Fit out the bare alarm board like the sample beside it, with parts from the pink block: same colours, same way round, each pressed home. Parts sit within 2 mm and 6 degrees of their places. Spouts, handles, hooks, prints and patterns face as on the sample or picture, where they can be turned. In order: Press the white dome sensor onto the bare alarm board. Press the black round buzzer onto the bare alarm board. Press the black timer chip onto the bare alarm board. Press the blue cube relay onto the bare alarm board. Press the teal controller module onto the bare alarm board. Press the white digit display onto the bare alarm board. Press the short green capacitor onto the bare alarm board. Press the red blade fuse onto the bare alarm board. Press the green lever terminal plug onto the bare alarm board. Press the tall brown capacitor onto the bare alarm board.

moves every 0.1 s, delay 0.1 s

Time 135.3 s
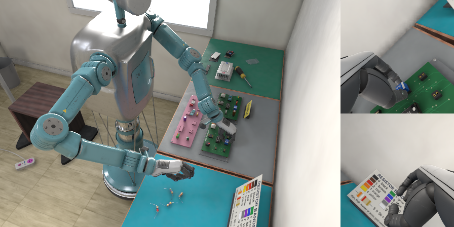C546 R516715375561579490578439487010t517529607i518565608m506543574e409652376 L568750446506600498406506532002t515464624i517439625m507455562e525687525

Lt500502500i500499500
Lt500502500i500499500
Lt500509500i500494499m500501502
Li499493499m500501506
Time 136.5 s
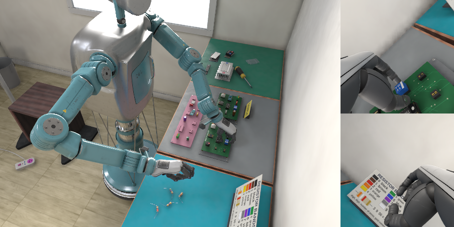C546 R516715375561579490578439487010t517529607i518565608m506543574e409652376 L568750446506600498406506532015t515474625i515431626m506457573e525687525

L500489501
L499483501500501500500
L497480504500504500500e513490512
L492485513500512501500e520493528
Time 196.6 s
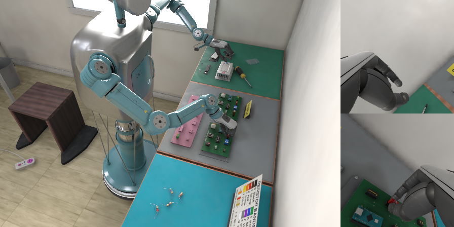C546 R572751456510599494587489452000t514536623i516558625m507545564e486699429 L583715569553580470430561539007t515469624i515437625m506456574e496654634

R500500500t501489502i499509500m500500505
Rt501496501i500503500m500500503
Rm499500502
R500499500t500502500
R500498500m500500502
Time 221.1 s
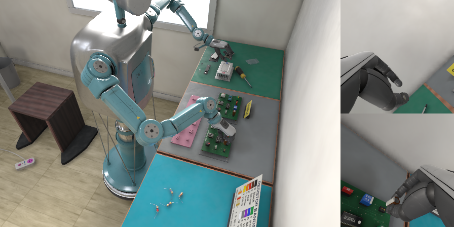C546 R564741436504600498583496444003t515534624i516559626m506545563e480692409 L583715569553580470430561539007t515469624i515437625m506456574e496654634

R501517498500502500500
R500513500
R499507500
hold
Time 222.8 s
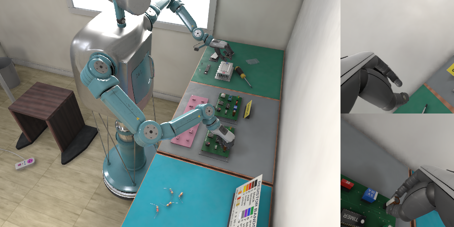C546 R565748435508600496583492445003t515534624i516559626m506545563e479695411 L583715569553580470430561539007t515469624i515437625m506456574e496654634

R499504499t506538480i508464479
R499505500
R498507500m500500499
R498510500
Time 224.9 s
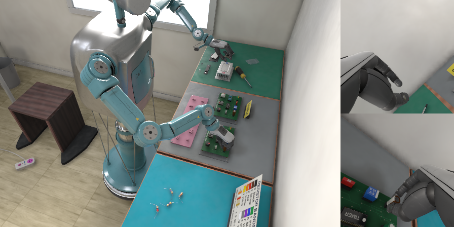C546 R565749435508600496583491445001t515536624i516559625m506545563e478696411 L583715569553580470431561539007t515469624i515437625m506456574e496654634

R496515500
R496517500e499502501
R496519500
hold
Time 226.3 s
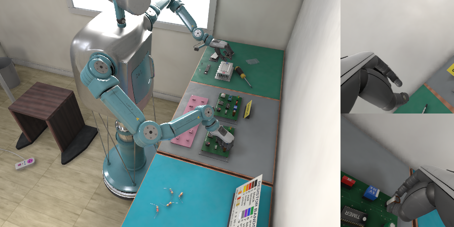C546 R565750435508600496583491445001t515536624i516560625m506545563e478696411 L583715569553580470430561539007t515469624i515437625m506456574e496654634

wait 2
R500501500t503527488i505472487
R499503499t501508498i502491498
R499504499500500501500t500499500i500501500
Rt500499500i499501500
R499504500t500498499i499501499
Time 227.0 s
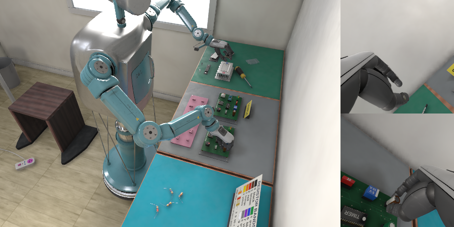C546 R564750435508600496583491445003t516535624i516561626m506545563e478696411 L583715569553580470431561539007t515469624i515437625m506456574e496654634

Rt500498500i499502500
Rt500496500i500504500
Ri500503500
R500500500t500497500m500500501
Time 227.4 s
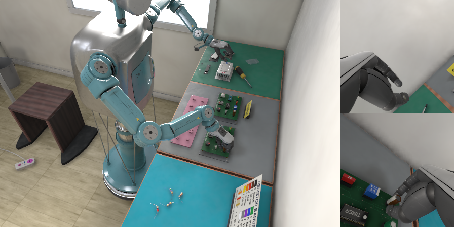C546 R564751435507600496583492445008t515531624i515565626m506545563e478696411 L583715569553580470430561539007t515469624i515437625m506456574e496654634

R500499500i500499499m500499505
Ri500499500m500499506
R500498500i500499500m500499508
R500497500m500500505
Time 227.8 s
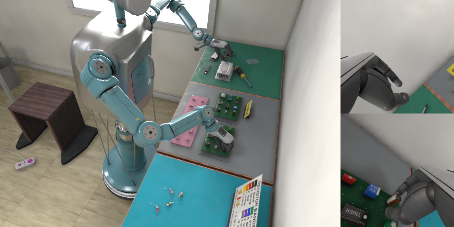C546 R564750435507600496583492445010t515530624i515565625m506544567e478696411 L583715569553580470430561539007t515469624i515437625m506456574e496654634

R500495500t500500501m500500505
R500491500m500500502
R500480500m500500502
R499468499
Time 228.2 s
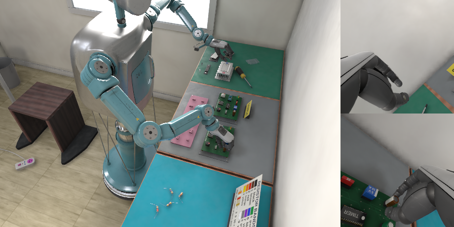C546 R564748435507600496583492445010t515529624i515565625m506543573e478695410 L583715569553580470430561539007t515469624i515437625m506456574e496654634

R494457496499498498500
R485452492498496496500e491483475
R471453485496494493500
R459459479494492490500
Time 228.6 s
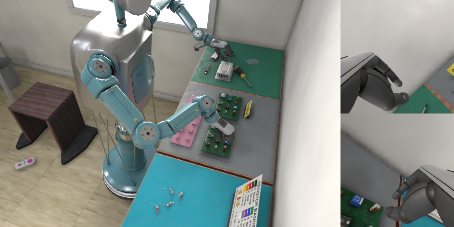C546 R560729433512599494585487448010t515530625i516565625m506543574e474689400 L583715569553580470430561539007t515469624i515437625m506456574e496654634

R450472475493490488500
R447484473492489487500
R446494472493488486500
R445499473494488486500e419473470
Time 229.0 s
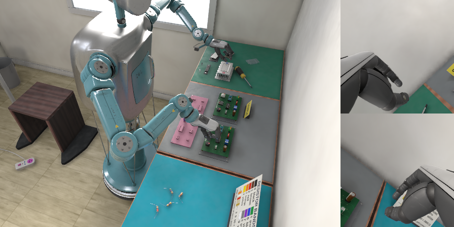C546 R543719423528595488587469461010t515530625i516565625m506543574e456685386 L583715568553580470431561539007t515469624i515437625m506456574e496654634

R445501473495488485500e419462478
R447501473495489485500
R453502476496490487500
R462502480497491490500
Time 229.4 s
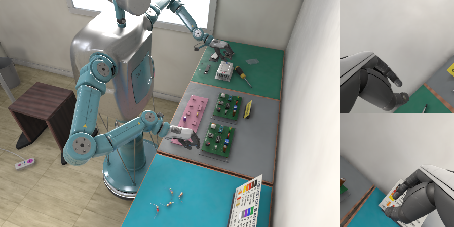C546 R522718411550585487583448478010t515530625i516565625m506543574e423671376 L583715568553580470431561539007t515469624i515437625m506456574e496654634

R475502487499494494500
R487501493499497497500
hold
hold
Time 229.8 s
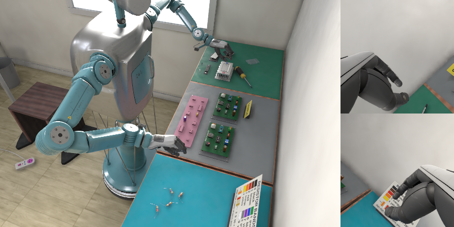C546 R510718406560579490578439488010t515530625i516565625m506543574e411659376 L583715569553580470430561539007t515469624i515437625m506456574e496654634

hold
hold
hold
hold
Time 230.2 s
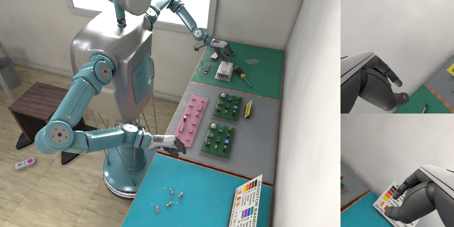C546 R510718405560579490578439488010t515530625i516565625m506543574e411659376 L583715569553580470430561539007t515469624i515437625m506456574e496654634

hold
hold
hold
hold
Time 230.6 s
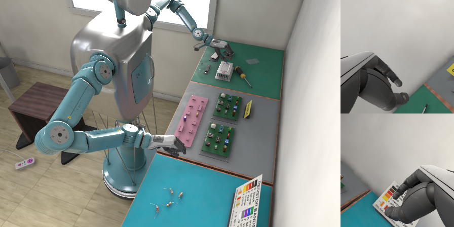C546 R510718405560579490578439488010t515530625i516565625m506543574e411659376 L583715569553580470430561539007t515469624i515437625m506456574e496654634

done
